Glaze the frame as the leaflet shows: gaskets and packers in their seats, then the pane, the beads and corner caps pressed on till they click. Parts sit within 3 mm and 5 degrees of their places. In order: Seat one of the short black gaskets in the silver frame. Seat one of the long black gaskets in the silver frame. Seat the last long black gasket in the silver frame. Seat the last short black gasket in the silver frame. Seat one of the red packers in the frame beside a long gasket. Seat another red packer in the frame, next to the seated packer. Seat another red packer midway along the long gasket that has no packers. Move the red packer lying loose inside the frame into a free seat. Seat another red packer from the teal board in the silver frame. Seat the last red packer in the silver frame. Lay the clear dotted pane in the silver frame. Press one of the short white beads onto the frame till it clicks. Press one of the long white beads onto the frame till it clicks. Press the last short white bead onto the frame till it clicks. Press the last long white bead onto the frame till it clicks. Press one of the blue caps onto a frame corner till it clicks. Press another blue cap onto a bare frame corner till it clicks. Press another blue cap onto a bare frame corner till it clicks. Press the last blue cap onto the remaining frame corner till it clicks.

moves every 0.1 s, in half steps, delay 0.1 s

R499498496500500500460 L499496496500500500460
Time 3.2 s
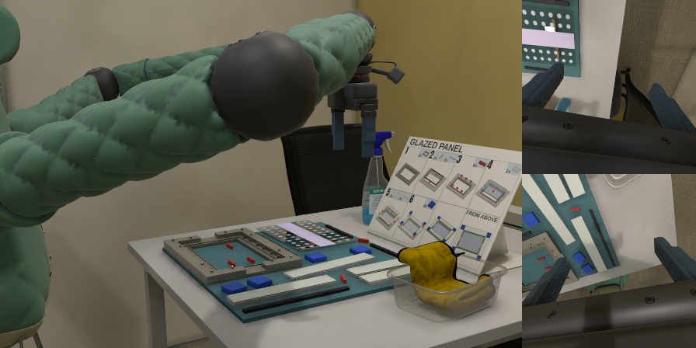C511 R541544530500600500532500405110e498506412 L495548689500600500468500595110e372512712

R508494503500500500460 L510504486500506500460
R522488513500502500460 L527516469500514500460
R542488527500502500460 L545530449500524500460
R556490536500502500468 L561542434500532500460e581504478
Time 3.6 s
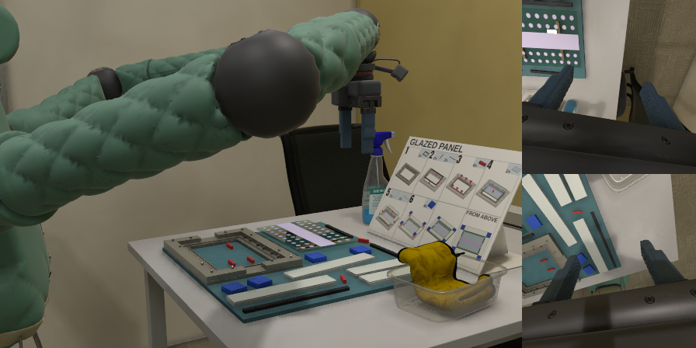C511 R546542533500600500531500405070e500506417 L500552683500600500477500597069e378513711

R563492542500502500500 L568546425502536499467e586498472
R562488541501504497500 L567546423502538499500
R553488533 L567546421499538498500
R537492525e517498551 L565546424499536498500
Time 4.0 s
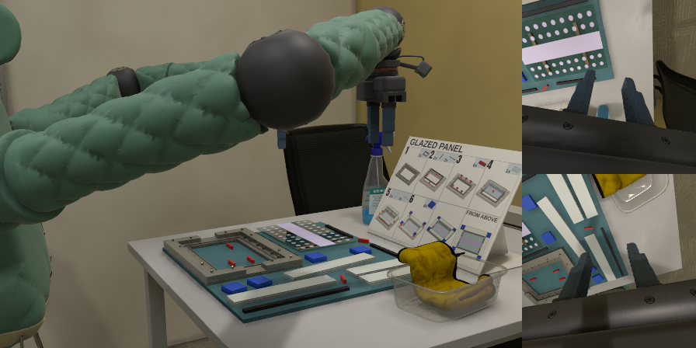C511 R558541541500600500529500404046e504505426 L513561670499600500501500600036e390512707

R521494516 L567546421500538500500
L569546423500538500500e598514453
L568548421500538500500
R499498496 L567544423501536497500
